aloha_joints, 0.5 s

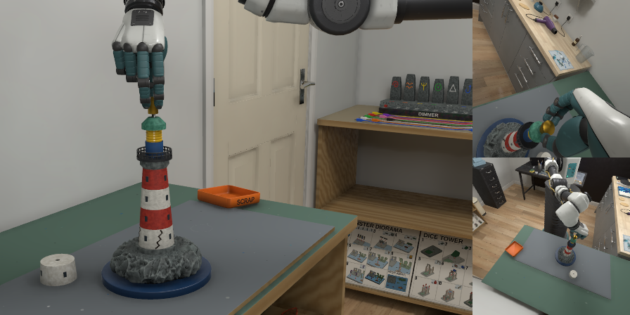R joints 80 16 31 42 -108 -77, 625 -295 1153, -1 0 -100, 24 97 0, 17, tips 14 31 124, 24 62 126, 6 63 125, -10 42 56, -22 42 50. Torso joints 432. Base. Camera 764 618 1268, -28 -93 -22, -96 29 1
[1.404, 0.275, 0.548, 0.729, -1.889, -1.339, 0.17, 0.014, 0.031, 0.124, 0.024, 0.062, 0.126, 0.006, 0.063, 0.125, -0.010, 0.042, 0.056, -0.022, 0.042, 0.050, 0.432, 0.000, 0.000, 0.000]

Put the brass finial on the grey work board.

[1.397, 0.335, 0.613, 0.746, -1.896, -1.253, 0.02, 0.017, 0.051, 0.117, 0.022, 0.051, 0.121, 0.006, 0.054, 0.121, -0.011, 0.042, 0.056, -0.021, 0.041, 0.051, 0.432, 0.000, 0.000, 0.000]
